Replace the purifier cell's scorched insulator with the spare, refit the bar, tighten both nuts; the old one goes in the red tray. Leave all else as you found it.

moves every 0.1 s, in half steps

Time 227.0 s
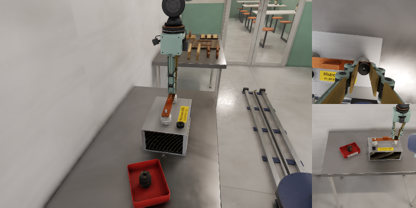C530 R518601458500600500533500594030e614449445

R503500499501586498500
R503500499500586500500
R503500499500586500500
R503500499498586499500
R503500499498586499500
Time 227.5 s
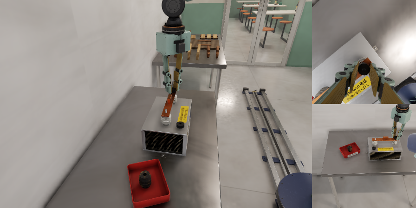C530 R518601458500600500590500544030e614449445

R503500499498586499500
R503500499500586500500
R503500499500586500500
R503500499500586500500
R503500499500586500500
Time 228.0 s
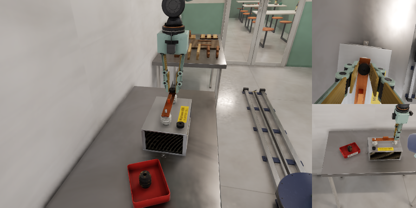C530 R518601458500600500595500469030e614449445

R501500498500586500500
R501500498500586500500
R501500498500584500500
R501500498500560500500
R501500498500528500500
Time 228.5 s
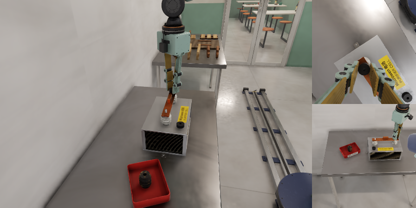C530 R518601458500600500559500419030e614449445

hold
hold
R501500498500500500513
hold
R501500498500486500500
R501500498500468500500
